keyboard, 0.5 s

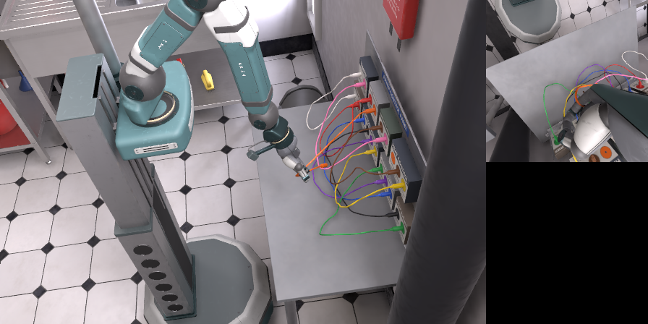R 43 1063 800, 54 54 -65, 2 76 65, 0, tips 17 42 107, 19 52 108, 7 45 63. Camera 1359, -10 76 64, 99 13 0

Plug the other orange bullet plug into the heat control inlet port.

> d6 r24 w26 q4 j2
